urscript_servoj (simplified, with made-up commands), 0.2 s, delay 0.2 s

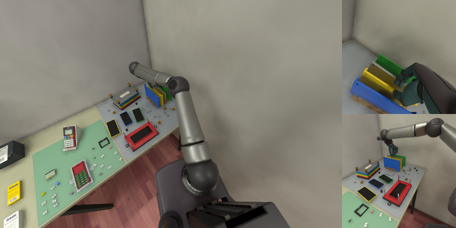R joints 2 68 49 43 98 -87 -80, 747 60 1008, 0 0 -100, 39 -92 0, 11, tips 15 34 124, 23 60 125, 7 60 125, -10 40 66, -21 39 60. Torso joints 721. Base. Camera 15 133 1599, 58 -17 -80, -28 -96 0
servoj([0.0391, 1.1887, 0.8596, 0.7573, 1.7066, -1.5220, -1.3894])
rq_move(225)
set_thumb([0.015, 0.034, 0.124])
set_index([0.023, 0.060, 0.125])
set_middle([0.007, 0.060, 0.125])
set_ring([-0.010, 0.040, 0.066])
set_little([-0.021, 0.039, 0.060])
set_torso([0.721])
set_base([0.000, 0.000, 0.0000])

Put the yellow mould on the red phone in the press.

servoj([0.0368, 1.2063, 0.8555, 0.7592, 1.7019, -1.5111, -1.3773])
rq_move(224)
set_thumb([0.015, 0.033, 0.124])
set_base([0.000, 0.000, -0.0007])
